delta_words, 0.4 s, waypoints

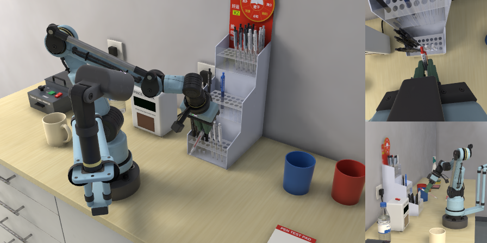R 57 612 1020, 18 86 48, 86 10 -50, 12. Camera 1669, -1 50 86, 100 2 0

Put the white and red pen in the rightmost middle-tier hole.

R right 49 up 95 away 35 tipaway 23 ccw 4 tipright 13 close 12
